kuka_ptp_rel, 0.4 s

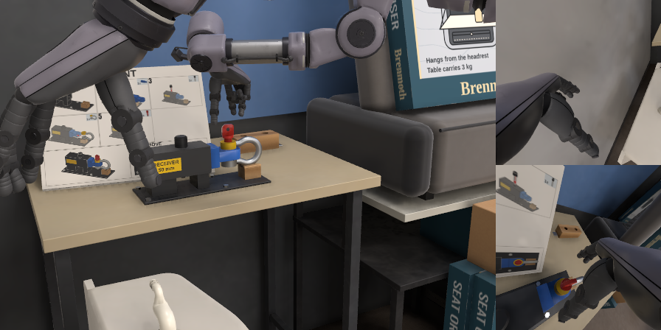R joints 11 -3 78 -38 -103 108, 422 -353 167, 0 0 -100, -36 -93 0, 96, tips 15 -12 123, 26 106 124, 5 105 126, -11 40 66, -27 38 59. L joints -13 48 114 34 -59 21, 443 450 278, 0 0 -100, -100 0 0, 96, tips 15 12 123, 26 -105 124, 5 -106 125, -16 -106 122, -40 -102 103. Torso joints 718. Base. Camera 256 891 421, 9 -95 -29, -100 -9 -2

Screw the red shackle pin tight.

R: PTP_REL {A1 -4.19, A2 -0.46, A3 5.00, A4 -2.32, A5 7.30, A6 -11.69}
R: GRIP(88.9)
R: SET_thumb({thumb_x -0.1, thumb_y 10.2, thumb_z 0.9})
R: SET_index({index_x -0.7, index_y -7.1, index_z 0.9})
R: SET_middle({middle_x 0.0, middle_y -5.1, middle_z -0.6})
L: PTP_REL {A1 -0.24, A2 0.17, A3 0.09, A4 0.01, A5 0.14, A6 0.17}
